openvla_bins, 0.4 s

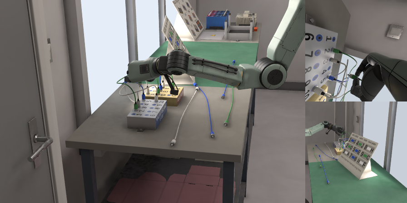R -53 -90 1723, -8 7 99, -99 6 -8, 0, tips 22 42 128, 24 67 131, 8 54 76, -13 52 68. Base. Camera 673, -4 -94 -35

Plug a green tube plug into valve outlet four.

129 160 140 128 127 127 1 127 127 129 128 128 129 128 128 128 128 128 128 128 128 128
